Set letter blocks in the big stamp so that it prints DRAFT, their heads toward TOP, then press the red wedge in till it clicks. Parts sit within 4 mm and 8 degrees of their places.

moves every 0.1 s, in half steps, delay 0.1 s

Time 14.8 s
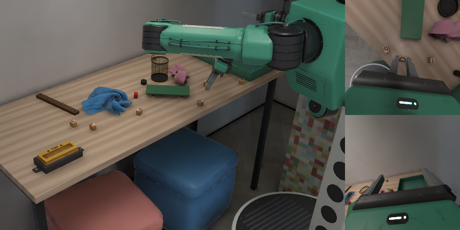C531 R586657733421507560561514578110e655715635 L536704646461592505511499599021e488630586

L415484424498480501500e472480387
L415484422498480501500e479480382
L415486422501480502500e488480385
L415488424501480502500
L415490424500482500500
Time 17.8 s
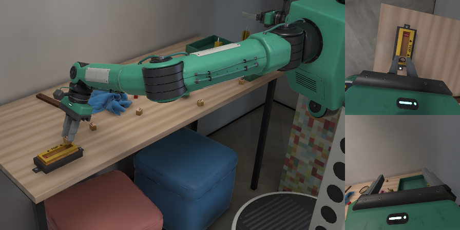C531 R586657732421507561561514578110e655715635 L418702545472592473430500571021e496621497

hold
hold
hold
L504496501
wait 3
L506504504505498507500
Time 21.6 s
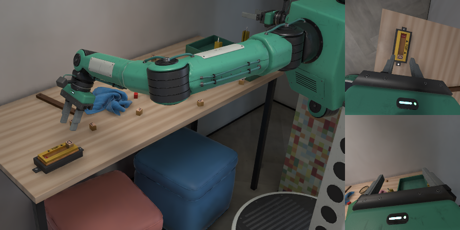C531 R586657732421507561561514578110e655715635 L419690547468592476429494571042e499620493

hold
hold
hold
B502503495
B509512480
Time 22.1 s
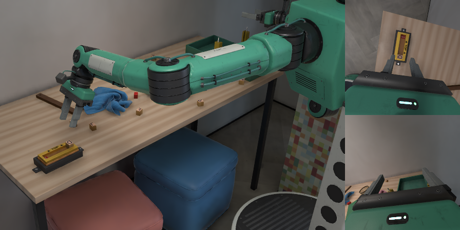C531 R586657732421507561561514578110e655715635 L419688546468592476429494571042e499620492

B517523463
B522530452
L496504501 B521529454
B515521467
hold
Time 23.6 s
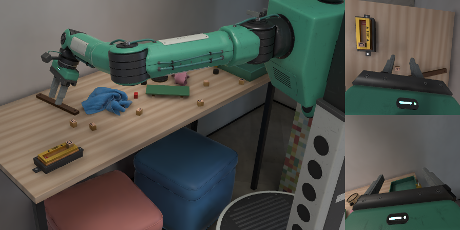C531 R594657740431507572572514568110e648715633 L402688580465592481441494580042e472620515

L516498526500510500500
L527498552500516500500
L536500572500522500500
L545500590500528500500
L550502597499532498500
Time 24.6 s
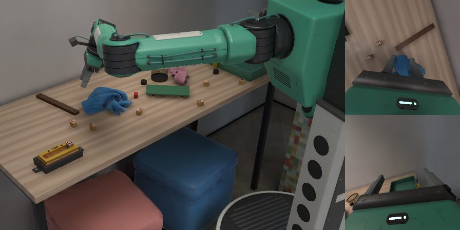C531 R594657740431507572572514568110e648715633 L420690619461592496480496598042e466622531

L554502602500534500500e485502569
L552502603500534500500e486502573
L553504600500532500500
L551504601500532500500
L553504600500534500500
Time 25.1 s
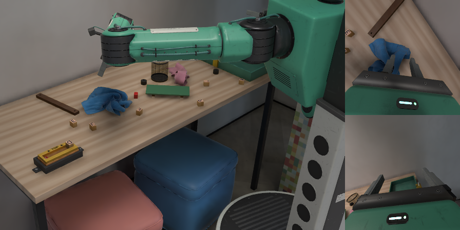C531 R594657740431507572572514568110e648715633 L434691646462592507510497599042e463623549

L553504600500534500500
L553504600500534500500
L553504600500532500500e504504583
L553506600500532500500e508504588
L554504602500534500500e512506587
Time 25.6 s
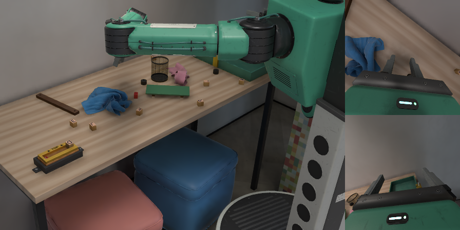C531 R594657740431507572572514568110e648715633 L447693672466592517539498592042e462625569

L553506600498534501500e517510588
L553506600500532500500e521510588
L555508599500532500500
L555510599500534500500
L555510599501534502500
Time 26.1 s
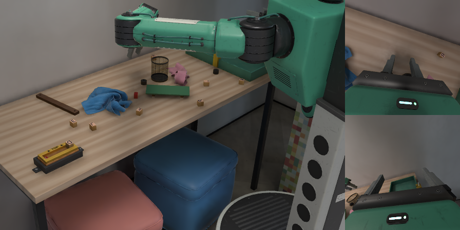C531 R594657740431507572572514568110e648715633 L461696699472593525565499576042e467627591

L552510598501532502500
L554514597501532502500
L554516597500534500500
L551520594500532500500
L544520580501528502500
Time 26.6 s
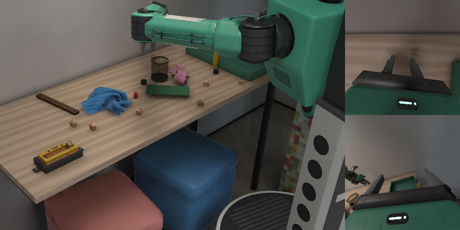C531 R594657740431507572572514568110e648715633 L475700725481593532585499553042e478631613

L534522560501522502500
L522518537501514502500
L511516517
L504510505502502499500
L502504499
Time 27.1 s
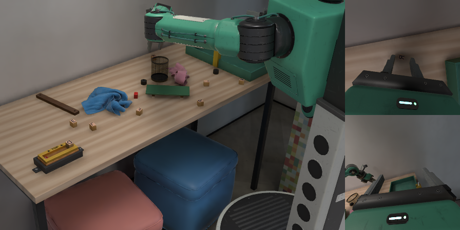C531 R594657740431507572572514568110e648715633 L481706737485593534591500541042e489636626

hold
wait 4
L499498498
hold
L501498497
hold
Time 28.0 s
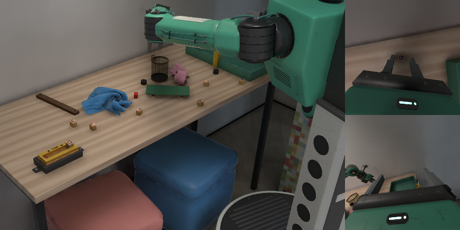C531 R594657740431507572572514568110e648715633 L481707736485593534591499541042e489637626

hold
L503508497
L502518495
L502530495499500503500
L502532495
L503528497
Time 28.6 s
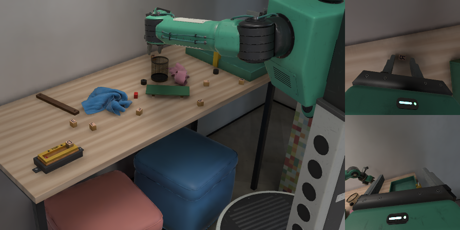C531 R594657740431507572572514568110e648715633 L481712736484593534591501541042e489638626

L503518497
L501508497
L501502497
hold
L502498499
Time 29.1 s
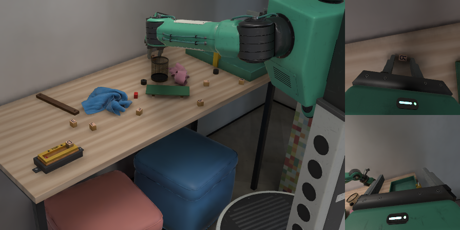C531 R594657740431507572572514568110e648715633 L481716735484593534591501541042e490641626

hold
hold
L501498497500500500460
L501496497500500500460
L502496499500500500468
hold
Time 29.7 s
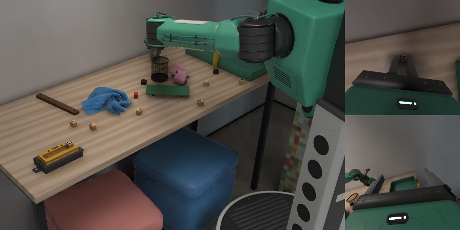C531 R594657740431507572572514568110e648715633 L481716735484593534591501541022e491641626

hold
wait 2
L501496497
L501492497
L501480496
L499468492500502500500
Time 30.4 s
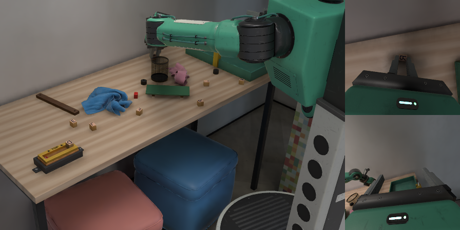C531 R594657740431507572572514568110e648715633 L481715736484593534591501541021e491641626

L494448479500506500500
L490434459500510500500e457462458
L481428437500514500500e443456436
L475434418499518498500
L471444406499518498500
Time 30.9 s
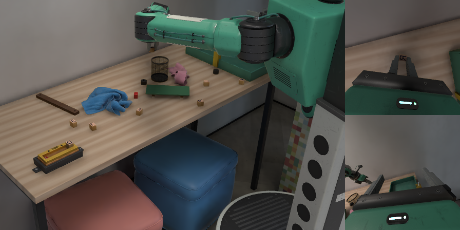C531 R594657740430507572572514568110e648715633 L478700726487593535594501533021e481633617

L469452403499518498500
L470460398500518500500
L469466396500518500500
L468470394499518498500
L467474395497520499500
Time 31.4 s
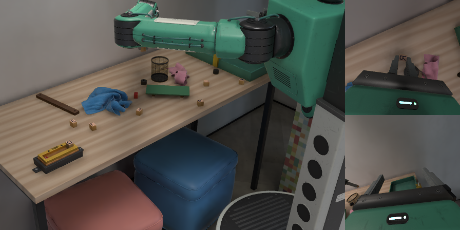C531 R594657739431507572572514568110e648715633 L469690700493592537598501517021e467627590

L467476395499520498500
L467478395500518500500
L468482394500518500500
L468484394500518500500
L468486394499518498500e504488405
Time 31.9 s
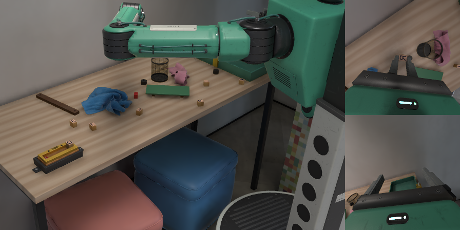C531 R594657739431507572572514568110e648715633 L460684673499593538600500500021e462624562

L467486395497518499500
L467488395498518501500
L468490394500518500500
L468492393500518500500
L468492393500518500500
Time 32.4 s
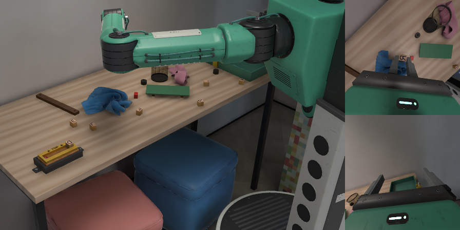C531 R594657740431507572572514568110e649715633 L450682645506593537599500484021e465622536

L467494395500518500500
L467496395500518500500
L466498393500518500500
L468498393500518500500
L468500394500518500500e529496445
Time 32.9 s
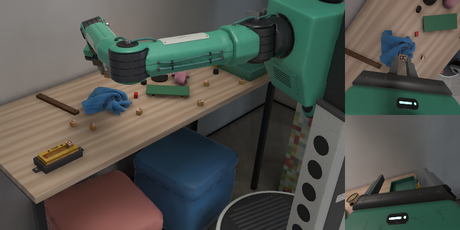C531 R594657740431507572572514568110e649715633 L441681617512593536595500468021e472619515

L467502395498518501500e529498449
L466504393498518501500e527498456
L466504393500518500500e526498461
L468508393500518500500
L468510393500518500500
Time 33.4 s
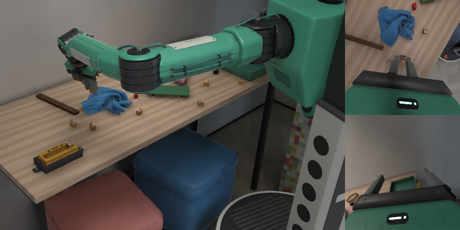C531 R594657739431507572572514568110e648715633 L431683590517592534588500453021e480618502

L468512394498518501500
L467514395498518501500
L467518395498518501500
L467522397500518500500e507504491
L470530398500518500500e503508497
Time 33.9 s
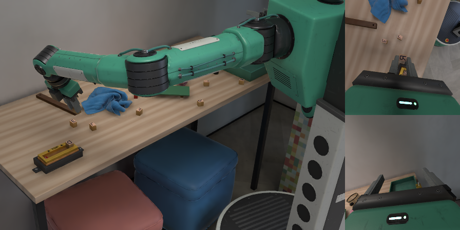C531 R594657740431507572572514568110e648715633 L422687562523593530579500439021e485617496

L471536402500516500500
L476540421498514501500
L484540444498512501500
L491532469499508503500
L496522484
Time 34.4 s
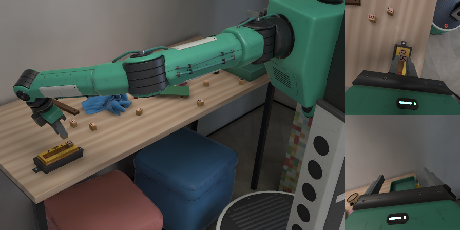C531 R594657740431507572572514568110e648715633 L415698542527593527571500430021e484618497

L502512495500502500500
L504506499
hold
hold
hold
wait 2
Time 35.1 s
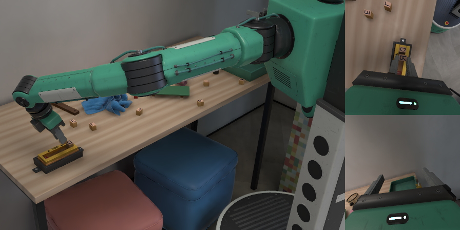C531 R594657740431507572572514568110e648715633 L415700541527593526570500429021e483618498

L503496501
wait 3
L504512505499498503500
L506526506
L506526504
L503518501
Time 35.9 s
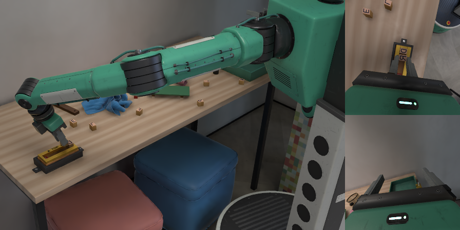C531 R594657740431507572572514568110e648715633 L415704542526593526571500429021e483618499

L502512499
L504510499
L504508501
L505508502
L504506501
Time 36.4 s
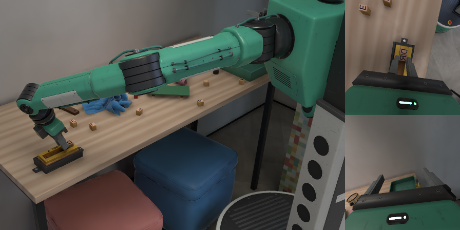C531 R594657739431507572572514568110e648715633 L415708543526593526571500429021e482618500

L504504499
hold
hold
hold
L502500499500500500521
hold
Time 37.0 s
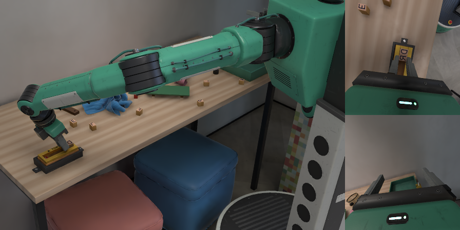C531 R594657740431507572572514568110e648715633 L416709543526593526571500429021e481618500

hold
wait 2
L503496501
L506490504
L510480509
L521472522
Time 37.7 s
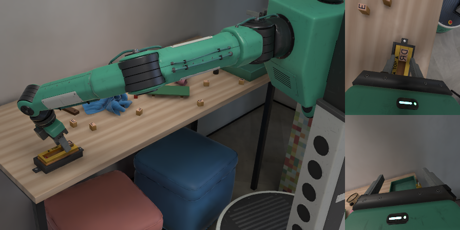C531 R594657740431507572572514568110e648715633 L416708543526593526571500429042e482618500

L537468544500496500500
L555470565500494500500e519496476
L566474578500494500500e518500479
L570478583500492500500e514500484
L574484582502492499500
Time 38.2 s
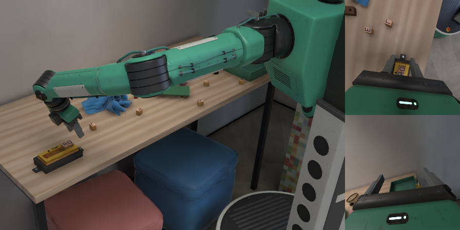C531 R594657740431507572572514568110e648715633 L426702556525593527573500432042e486617494

L576486581502492499500
L578490580502492499500
L578490580500492500500
L577492579500494500500e491506510
L579492578502494499500
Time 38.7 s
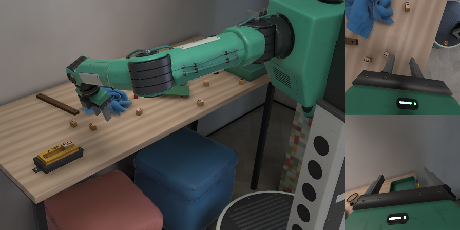C531 R594657740431507572572514568110e648715633 L445699577523593529578500437042e487615493

L579494578502492499500
L581494577499492498500
L583496576499492498500
L582496575502492499500
L581496573502492499500
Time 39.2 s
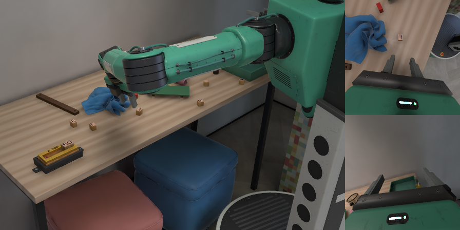C531 R594657740431507572572514568110e648715633 L466698598521593530582500443042e483616498

L583496572500494500500
L584498574500494500500
L586498573500492500500
L585500571500492500500
L585500570500492500500
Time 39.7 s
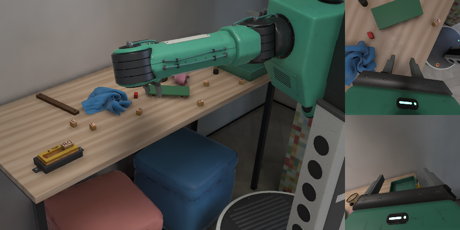C531 R594657740431507572572514568110e648715633 L488698617519593531586500448042e475619511

L586500569502492499500
L588500568502492499500e464520594
L588500568500492500500
L586500569500492500500
L589502566500492500500
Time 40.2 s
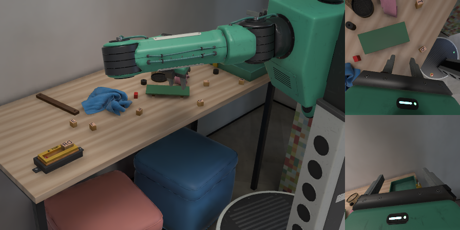C531 R594657739431507572572514568110e648715633 L510699635517593533589500454042e465625535

L589502566500492500500
L589502566500492500500e496528631
L589504566500492500500e502524631
L591504563500492500500e513526631
L590504561500494500500e525532629
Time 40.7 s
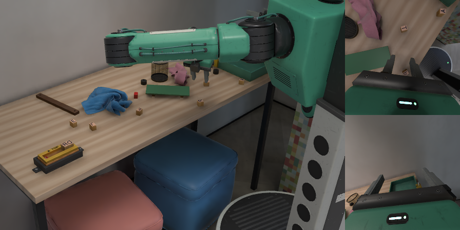C531 R594657740431507572572514568110e648715633 L533700653515593534592500461042e463632567

L592504560502494499500e534532624
L592506560503492501500e542530623
L594508560501492502500
L594510560500492500500
L593510558500492500500
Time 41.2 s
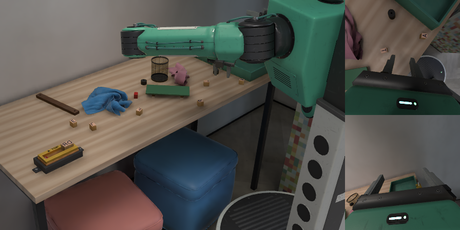C531 R594657740431507572572514568110e648715633 L557702669512593535594500467042e473640600

L586510550502494499500e565524591
L572510540502494499500
L551510529
L531510516500498500500
L517506507
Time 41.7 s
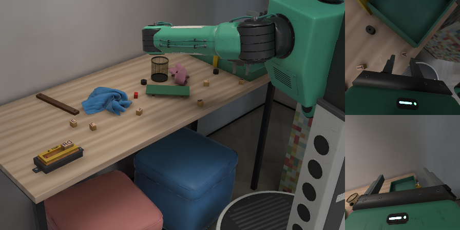C531 R594657740431507572572514568110e648715633 L577705681510593536596500473042e488647622

L507504502
L502502499
hold
hold
hold
hold
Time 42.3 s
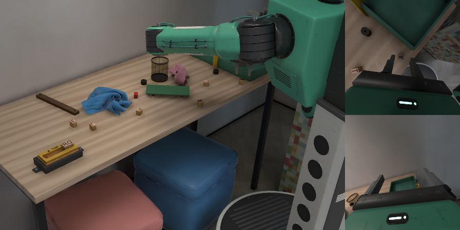C531 R594657740431507572572514568110e648715633 L579707682510593536596500473042e490648623

hold
L499500496
hold
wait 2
L501508497
L499520498
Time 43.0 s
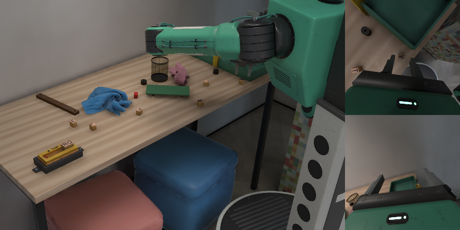C531 R594657740431507572572514568110e648715633 L579707682510593536596500473042e490648623

L497532499
L497534499
L499528498502498499500
L499520498
L499510498
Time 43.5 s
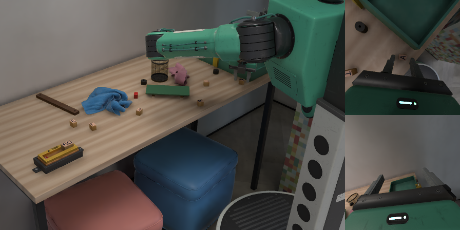C531 R594657740431507572572514568110e648715633 L578715682510593536596500474042e490652621

L500504500
L502500499
hold
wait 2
L502498499500500500460
L504498501500500500460
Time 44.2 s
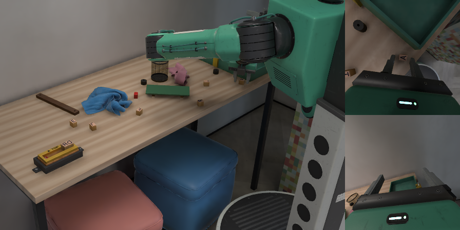C531 R594657740431507572572514568110e648715633 L578716682510593536596500474042e490654621

L504498499500500500460
L502498499501500502478
L499496498
L499494498500500500500
L494484496e493484498
